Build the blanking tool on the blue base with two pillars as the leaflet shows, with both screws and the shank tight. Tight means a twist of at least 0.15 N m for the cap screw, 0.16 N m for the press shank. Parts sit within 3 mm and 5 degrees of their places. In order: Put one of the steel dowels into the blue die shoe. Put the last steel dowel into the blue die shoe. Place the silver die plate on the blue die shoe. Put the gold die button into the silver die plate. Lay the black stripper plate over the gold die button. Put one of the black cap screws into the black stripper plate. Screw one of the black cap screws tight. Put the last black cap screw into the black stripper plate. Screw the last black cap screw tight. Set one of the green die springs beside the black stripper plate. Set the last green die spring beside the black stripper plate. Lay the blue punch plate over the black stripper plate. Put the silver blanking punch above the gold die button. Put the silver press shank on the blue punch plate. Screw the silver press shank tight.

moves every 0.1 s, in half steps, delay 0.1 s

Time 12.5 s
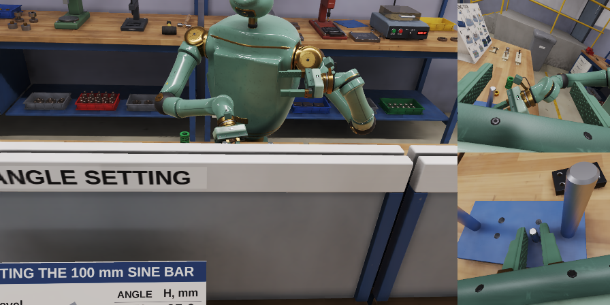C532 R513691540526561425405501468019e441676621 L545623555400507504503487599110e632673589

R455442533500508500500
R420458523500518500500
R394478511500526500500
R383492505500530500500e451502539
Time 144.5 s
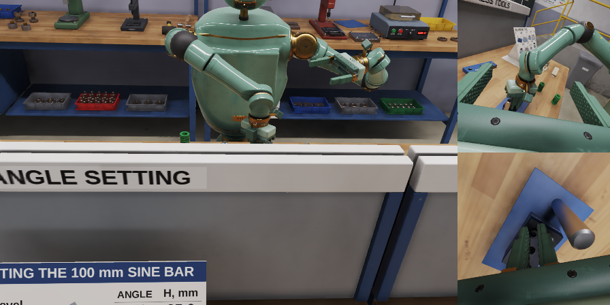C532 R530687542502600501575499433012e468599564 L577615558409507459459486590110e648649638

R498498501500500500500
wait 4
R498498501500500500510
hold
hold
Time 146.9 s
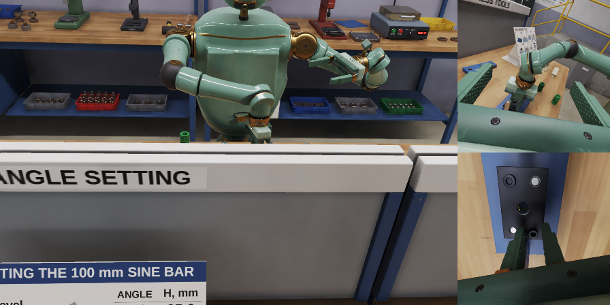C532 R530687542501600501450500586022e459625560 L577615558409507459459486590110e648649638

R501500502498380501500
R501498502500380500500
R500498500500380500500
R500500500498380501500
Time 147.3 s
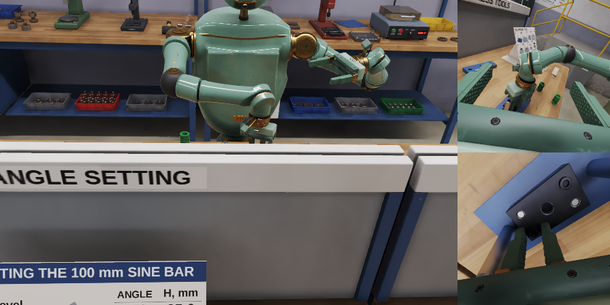C532 R530687542501600501401501514022e459632560 L577615558409507459459486590110e648649638

R501500502498382501500
R501500502500380500500
R500498500500382500500
R498498501498380501500
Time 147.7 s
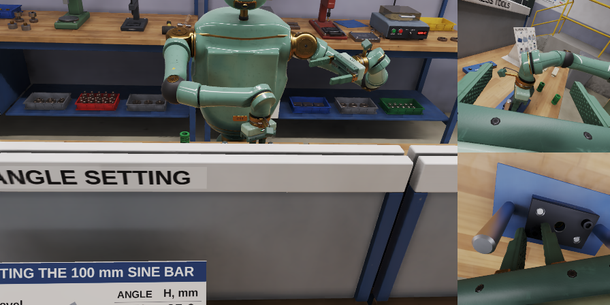C532 R530687542501600501427501432022e460638562 L577615559409507459459486590110e648649638

R498500501498380501500
R500500500500406500500
R500500500500450500500
hold
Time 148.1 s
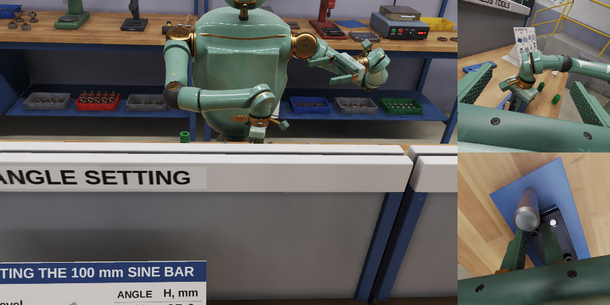C532 R530687542501600501494501400022e461643563 L577615558409507459459486590110e648649638

hold
R501498502500502500478
hold
hold
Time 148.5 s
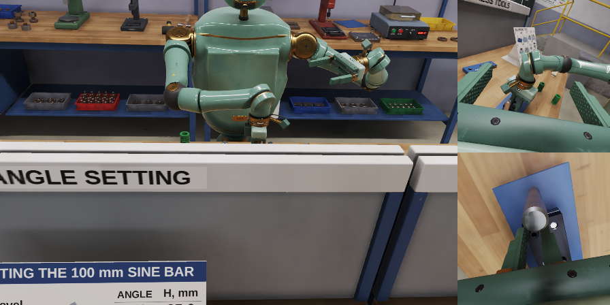C532 R530687542501600501496501400012e461643563 L577615558409507459459486590110e648649638

hold
R500498503500506500500
R500498503500544500500
R500498503500590500500
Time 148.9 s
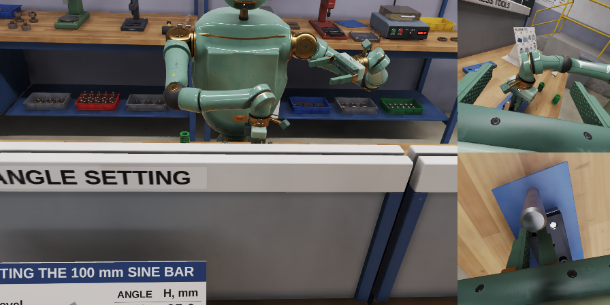C532 R530687542501600501483501401012e461641562 L577615558409507459459486590110e648649638

R500498503500614500500
R500498503502622499500
R500500503500620497500
R500500503500620500500
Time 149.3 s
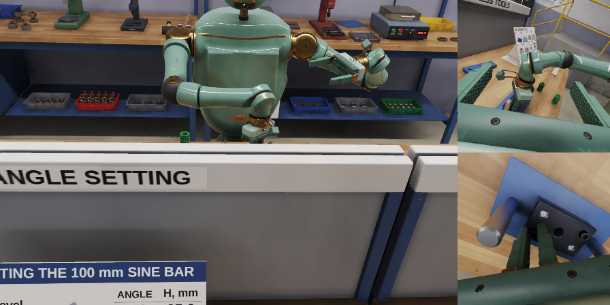C532 R530687542501600500414501450012e460635561 L577615558409507459459486590110e648649638

R500500503500620500500
R501500504502620499500
R501500504502622499500
R501500504502620499500
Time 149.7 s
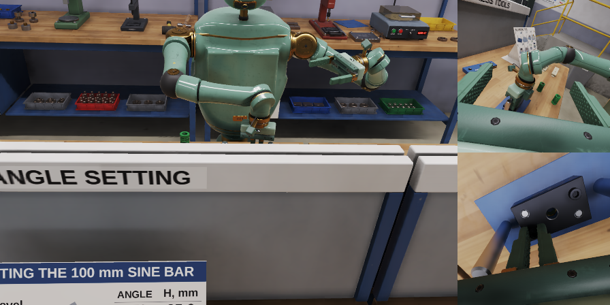C532 R530687542501600500407500537012e460628560 L577615558409507459459486590110e648649638

R501500504500620500500
R501500504500620500500
R501500504502620499500
R501500504500620497500
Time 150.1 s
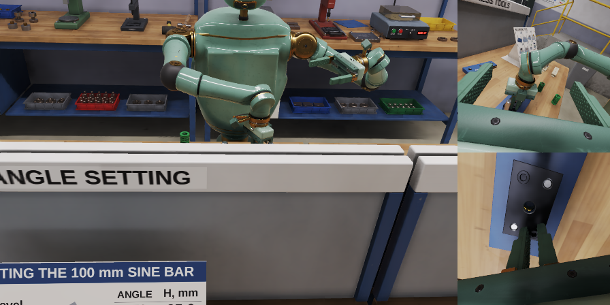C532 R530687542500600501470499596012e460621560 L577615558409507459459486590110e648649638

R501500502499620498500
R501500502500618500500
R501500502500618500500
R500500500500620500500
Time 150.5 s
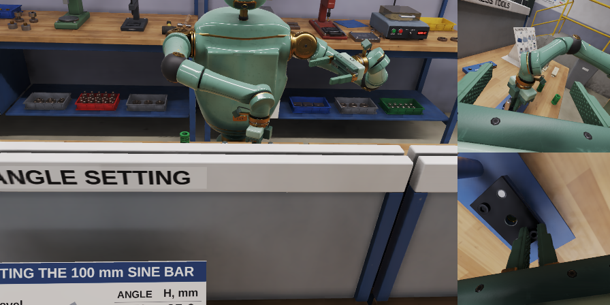C532 R530687542500600501556499583012e462614560 L577615559409507459459486590110e648649638

R500500500500620500500
R500500500499618498500
R499500498499620498500
R497500500500620500500
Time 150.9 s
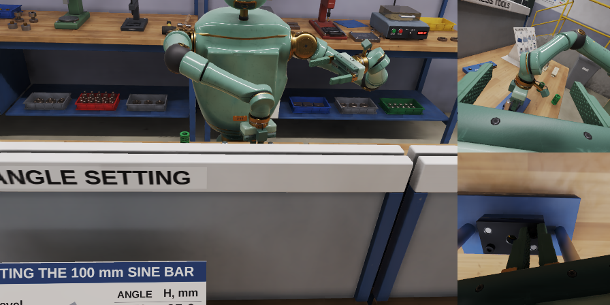C532 R530687542501600501600499507012e464607561 L577615559409507459459486590110e648649638

R497500500500618500500
R496498498500612500500e522458513
R496498498498574501500
R496498498498530501500
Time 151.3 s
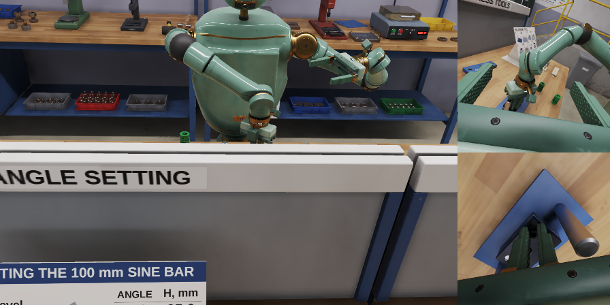C532 R530687542501600501578500437012e468600563 L577615559409507459459486590110e648649638

hold
hold
R498500501500500500500
hold
hold
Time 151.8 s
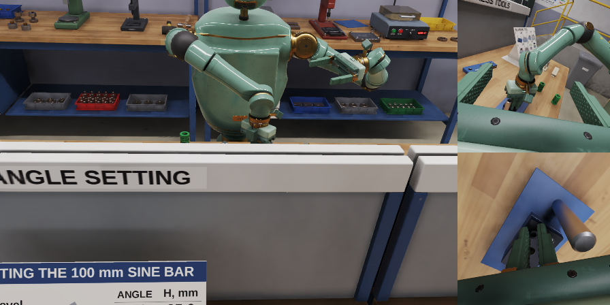C532 R530687542501600501575500434012e469599564 L577615559409507459459486590110e648649638

hold
R498498501500500500500
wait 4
R498498501500500500510
hold
hold
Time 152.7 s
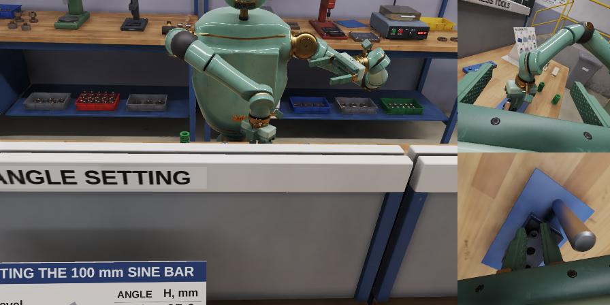C532 R530687542501600501575500434022e469599564 L577615558409507459459486590110e648649638

hold
R500500500498470501500
R497500500498422501500
R497500500500392500500
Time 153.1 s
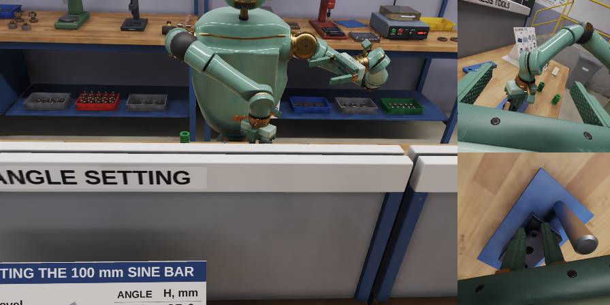C532 R530687542501600500590500457022e467602563 L577615559409507459459486590110e648649638

R497500500500384500500
R498500501500380500500
R500500503501380502500
R501500502501380502500
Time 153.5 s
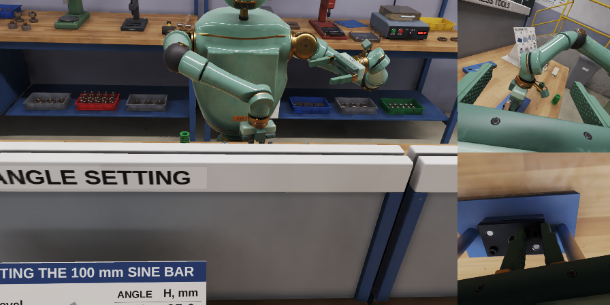C532 R530687542501600501591499542022e463610560 L577615558409507459459486590110e648649638

R500500500500380500500e489530496
R500500500500382500500
R501500502498382501500
R501500502500382500500
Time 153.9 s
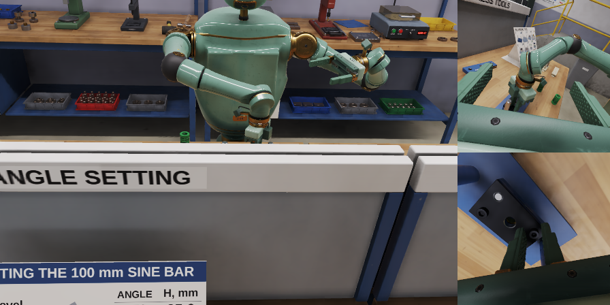C532 R530687542501600501523499597022e461617560 L577615559409507459459486590110e648649638

R501500502500380500500
R500500500500382500500
R498498501498380501500
R501498502498380501500
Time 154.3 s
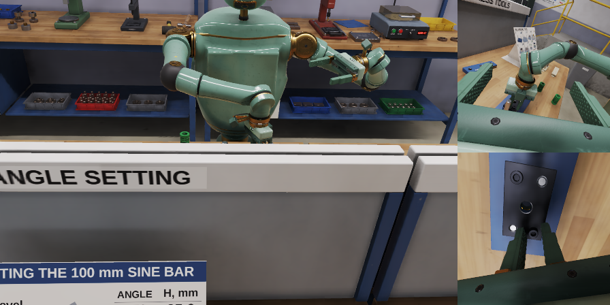C532 R530687542501600501439500579022e460625560 L577615558409507459459486590110e648649638

R501500502500380500500
R501500502500380500500
R500500500500380500500
R500498500500382500500
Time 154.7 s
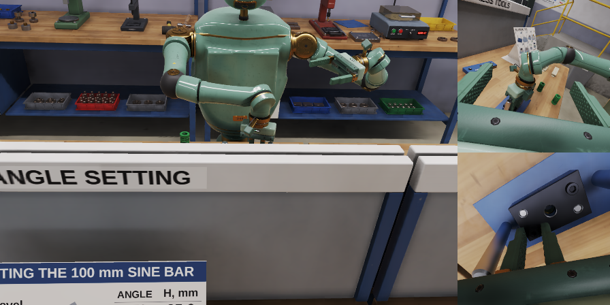C532 R530687542501600501400501500022e460632560 L577615558409507459459486590110e648649638

R500498503500382500500
R500500503498408501500
R500500500498454501500
hold
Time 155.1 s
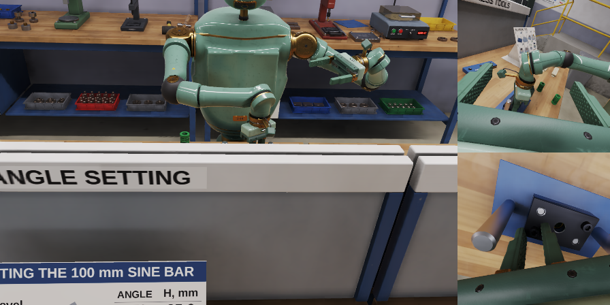C532 R530687542500600501420501441022e460636561 L577615558409507459459486590110e648649638

hold
hold
R498498501499502498478
hold
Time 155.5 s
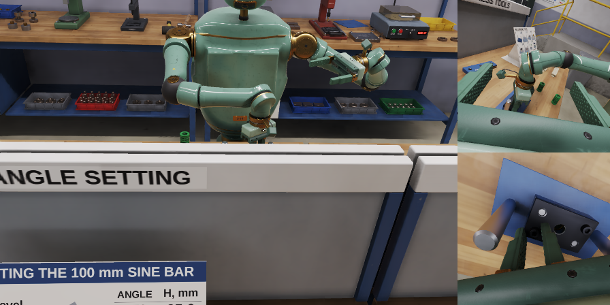C532 R530687542500600500419501441012e460636561 L577615558409507459459486590110e648649638

R501500502502500499500
hold
R501500502500524500500
R501500502500570500500
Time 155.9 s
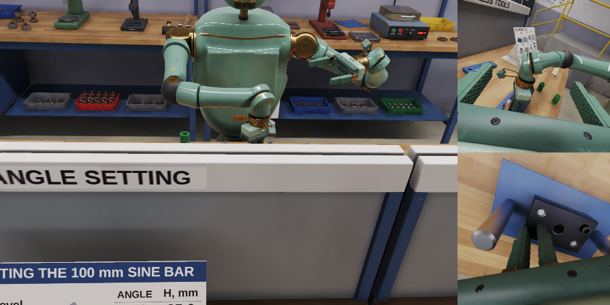C532 R530687542501600501415501447012e460636561 L577615558409507459459486590110e648649638

R500500503500602500500
R500502503500612500500
R500502503500612500500
R500502503502612499500
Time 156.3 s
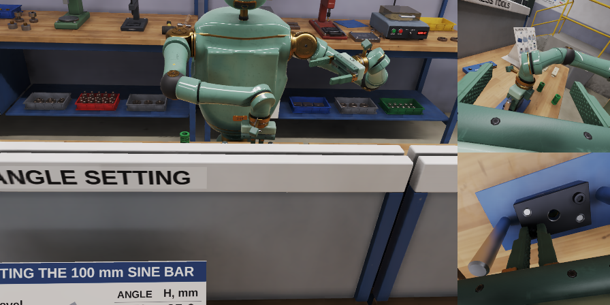C532 R530687542500600500403500523012e460630560 L577615559409507459459486590110e648649638

R500502503502612499500
R500504503500612500500
R500504503500614500500
R500504503500612500500
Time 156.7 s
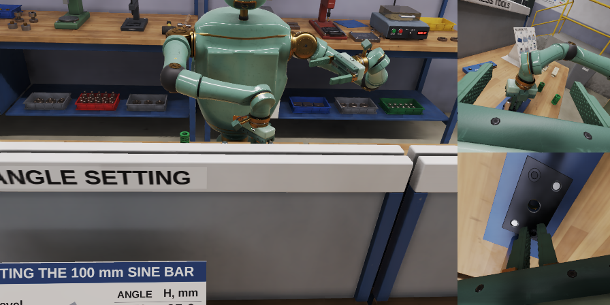C532 R530687542501600501453500588012e460623560 L577615559409507459459486590110e648649638

R500504503500614500500
R498506501500614500500
R498506501500612500500
R497506503500610500500
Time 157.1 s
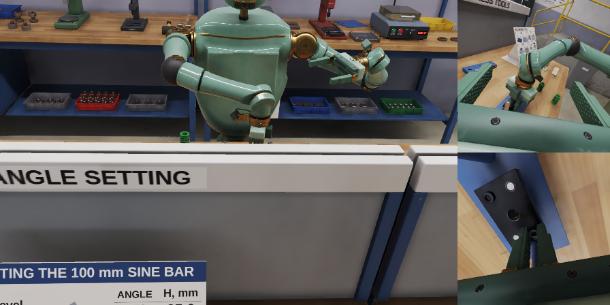C532 R530687542500600501535499594012e461617560 L577615559409507459459486590110e648649638

R497506503500612500500
R497506503500612500500
R497506503500614500500
R497506503500612500500e514464507
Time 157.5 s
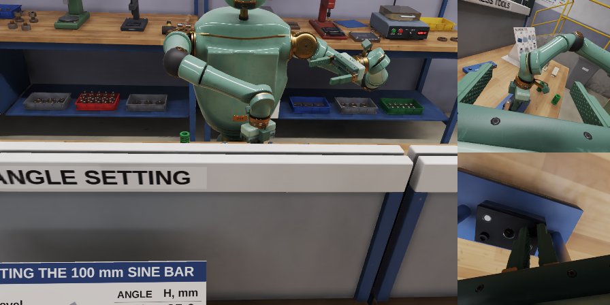C532 R530687542501600500594499535012e463610560 L577615559409507459459486590110e648649638

R497506503500612500500
R497506503500612500500
R496506501500612500500
R496504501501614502500
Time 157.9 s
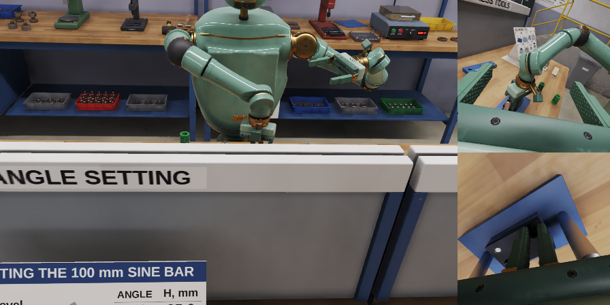C532 R530688542501600500589499455013e467602562 L577615559409507459459486590110e648649638

R496504501501590502500
R496504501500544500500
hold
hold
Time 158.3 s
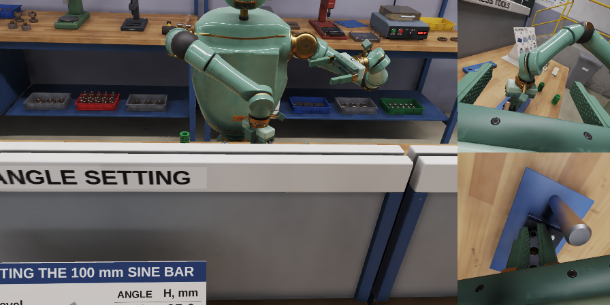C532 R530688542501600501564500423012e469599564 L577615559409507459459486590110e648649638

hold
R498500501500500500500
hold
hold
hold
R498498501
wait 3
R498498501500500500510
hold
hold
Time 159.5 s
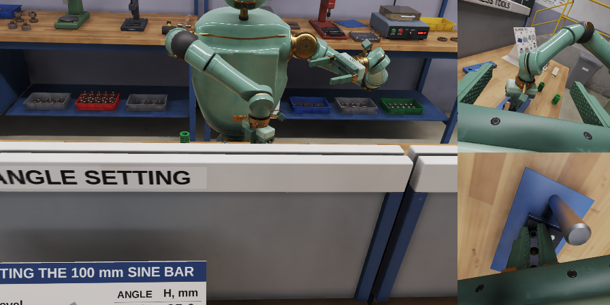C532 R530688542501600501563500422022e469599564 L577615558409507459459486590110e648649638

hold
R500500500500490500500
R497500500500456500500
R497500500500432500500
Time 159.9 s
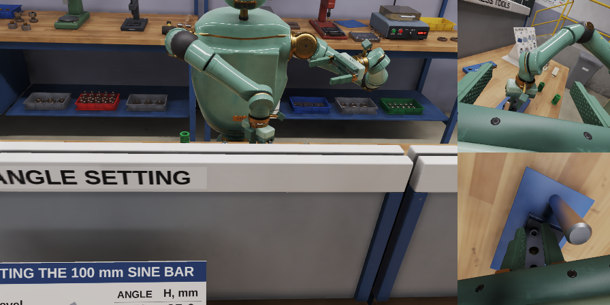C532 R530687542501600501569500427022e468600563 L577615559409507459459486590110e648649638

R497500500498452501500
hold
hold
hold
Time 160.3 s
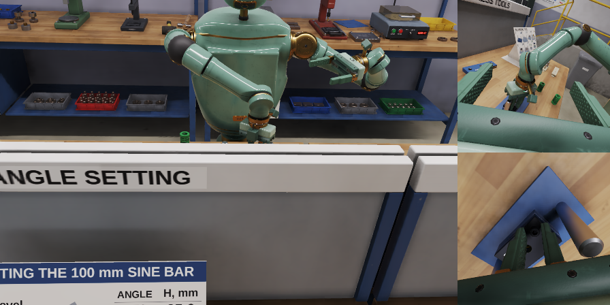C532 R530688542501600500586500449022e466602562 L577615559409507459459486590110e648649638

R501498502
R504498502500500500478
R504498502
hold
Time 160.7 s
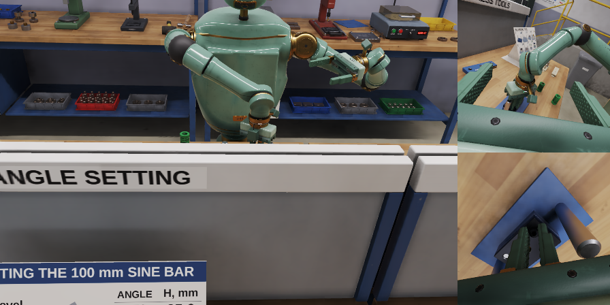C532 R530687542501600500586500449012e467602562 L577615558409507459459486590110e648649638

hold
R501500502500506500500
R501502502500538500500
R501502502502572499500
R500502500500588500500
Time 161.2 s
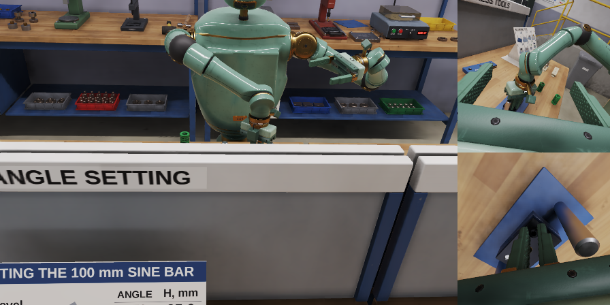C532 R530687542500600500580500440012e468601563 L577614559409507459459486590110e648649638

R500502500500586500500
R498502501499554498500
hold
R498502501500504500500
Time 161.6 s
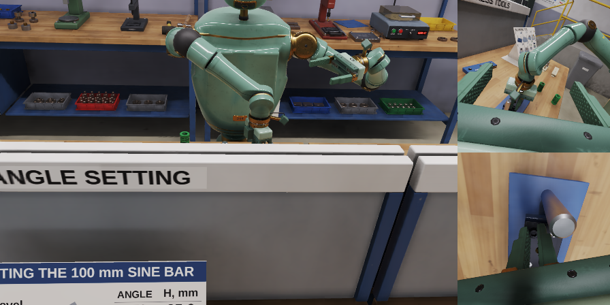C532 R530688542501600501536500407012e471597565 L577615559409507459459486590110e648649638

hold
hold
R498502501500506500500
R498502501500514500500
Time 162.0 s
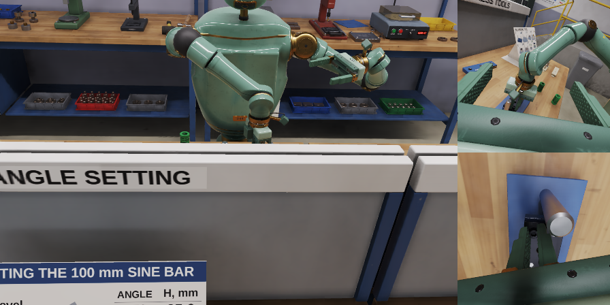C532 R530688542501600501534500406012e471597565 L577615559409507459459486590110e648649638

hold
R498502501500504500500
hold
hold
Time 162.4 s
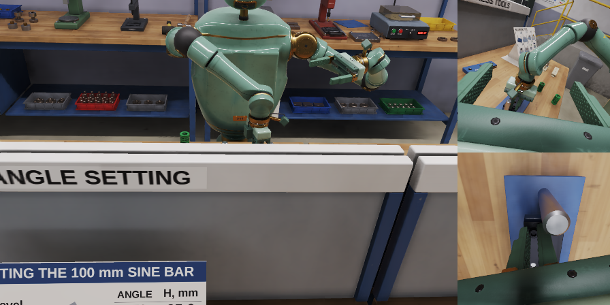C532 R530688542501600501528500404012e471596565 L577615558409507459459486590110e648649638

R498502501500500500511
hold
hold
hold
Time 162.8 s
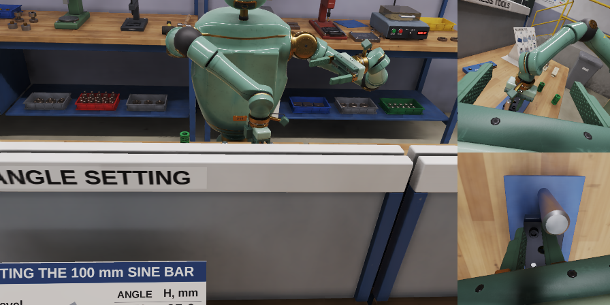C532 R530688542501600501528500404022e471596565 L577615558409507459459486590110e648649638

R498496501
R498486501
R493466504502490499500
R479446510502474496500
R463444518503454492500
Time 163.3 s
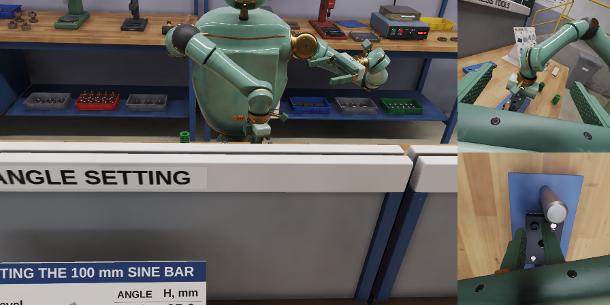C532 R528681543502600501536500407023e467593565 L577615558409507459459486590110e648649638

R445454525508436488500e411490497
R437466530512426490500e404504498
R435470532515422490500e408516500
R432472531516422491514
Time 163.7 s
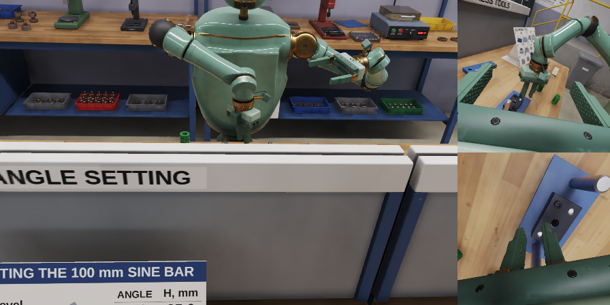C532 R516672549508599511578500437023e447592565 L577615558409507459459486590110e648649638

R432474529518422493500
R432478521517422496517
R431482514519422497500
R430486507518420500515 L484508500500502497487
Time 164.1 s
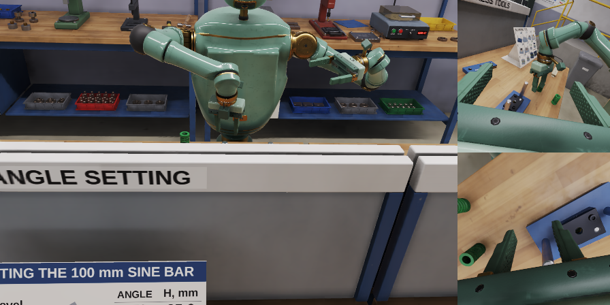C532 R501667553503597525599500489051e434597566 L577615559409507459459486590110e648649638

R428492498520422504500 L456522498500504494500
R425494493519422507514 L428536496502508490488
R427496488519422507500 L411544494502510487500
R426496487518420509500 L401550495503510485488
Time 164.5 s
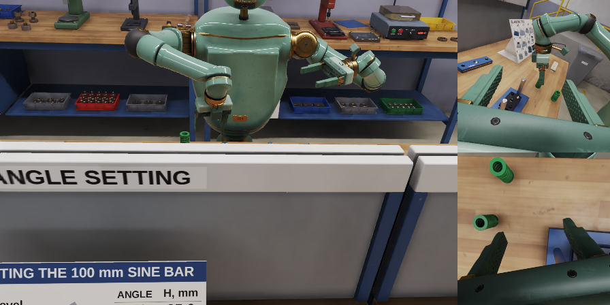C532 R486666552483593534589500546080e432600566 L563622557407513465463488592085e647649631

R426496484515422511500 L400552493501510483500
R426494484512422514500 L398552495501510483487
R426494481511422517500 L398552495503510485500
R427494478509422516500 L400552496501508486500
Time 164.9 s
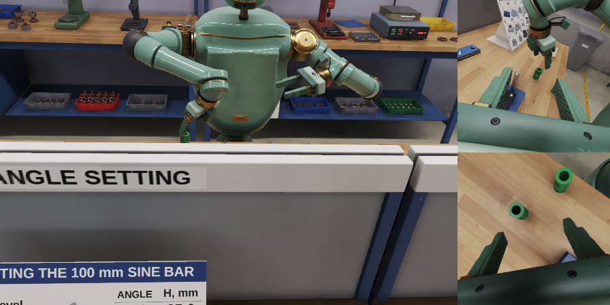C532 R470665548458587524549500587080e430601566 L541633556407524472469490595060e640652615

R428496477507422518500e478488511 L401552495500508484500
R430496476503420519500e466490516 L398552495500510484500
R432494476500422518500e456498522 L400552493500510484500
R434496475500422518500 L400554493501508483500
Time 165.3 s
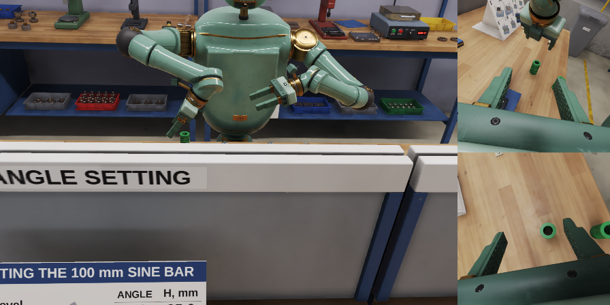C532 R455665543441581496493500600080e422600570 L520645554408534479475493597060e626656599

R435494474497422518500 L400552493500508482500
R438494474495422515500 L400550493499510483500
R442496476492422512500 L400550493500510484500
R445498476489424512500 L403552494500508484500
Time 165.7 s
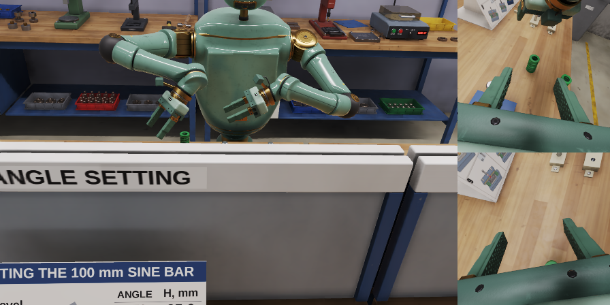C532 R442664537446574459439500579080e403613581 L498656552412545486482495598060e609657586

R445496479486426512500 L403552494497508484500
R448494479487430509500 L407548495498508486500
R455494481485432507500 L411544494498506486500
R460494481484432506500 L413546493498506486500
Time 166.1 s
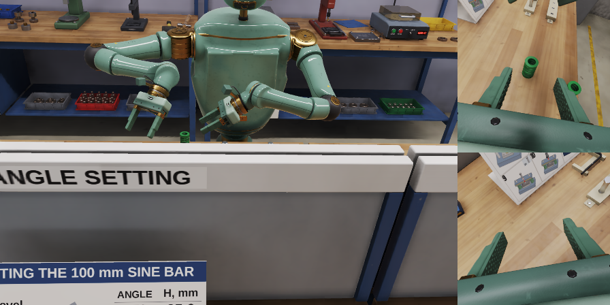C532 R430663532471565430407500538080e384624607 L478667551417555491488497599060e589655579

R467494486487440503500 L411548491497508487500
R475494490490454501500 L413552493497508487500
R486498493493474498500 L432550495498504488500
L459544495498502494500
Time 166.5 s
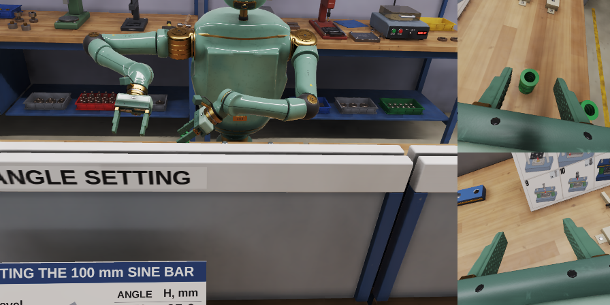C532 R424662530495559420400499505080e378621627 L460678549422562495493499600060e570653577

L483526499
hold
hold
hold
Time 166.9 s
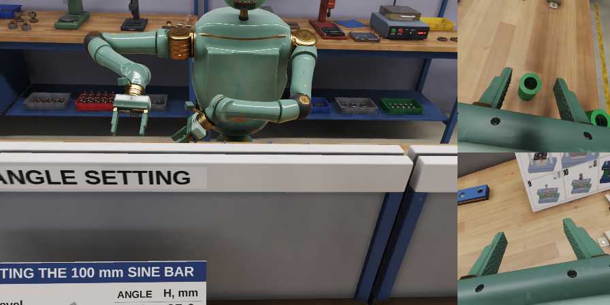C532 R424662530496559419400500505080e378621627 L458681549422563495493500600060e567654578

L493520498502500499500
L486542496
L486548499
L493542501
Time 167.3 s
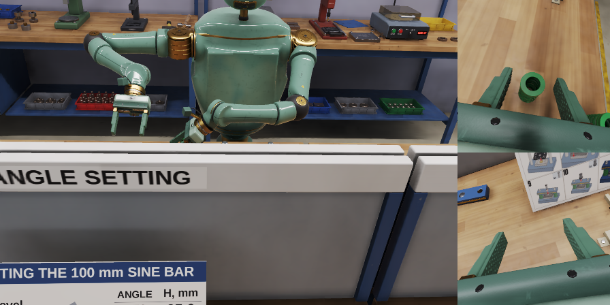C532 R424662530496559419400500505080e378621627 L455688548423563495494499600060e564657579

R501498502 L498524501
L500506500
hold
L501500502499500498460
L501500502499500498460
